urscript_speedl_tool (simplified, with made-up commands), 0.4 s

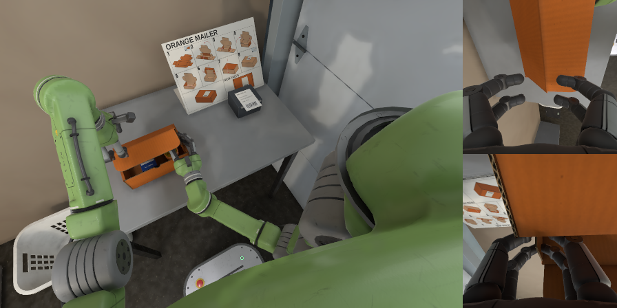R -193 631 436, -40 -11 91, -91 -8 -41, 0, tips 18 -8 145, 18 4 146, -18 6 146, -18 -6 146. L -346 529 350, -14 96 25, 35 28 -90, 46, tips 18 31 131, 18 -31 131, -18 -31 131, -18 31 131. Base. Camera 1553, 0 86 51, 100 0 0

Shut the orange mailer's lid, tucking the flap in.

right: speedl(in_tool([0.000, -0.002, 0.000, 0.00, 0.00, 0.00]), a=5)
right: rq_move(255)
right: set_thumb([0.000, 0.000, 0.000])
right: set_index([0.000, 0.000, 0.000])
right: set_middle([0.000, 0.000, 0.000])
right: set_ring([0.000, 0.000, 0.000])
left: speedl(in_tool([0.143, 0.041, 0.043, 0.00, 0.00, -0.22]), a=5)
left: rq_move(162)
left: set_thumb([0.000, 0.000, 0.000])
left: set_index([0.000, 0.000, 0.000])
left: set_middle([0.000, 0.000, 0.000])
left: set_ring([0.000, 0.000, 0.000])
set_base([0.000, 0.000, 0.000])
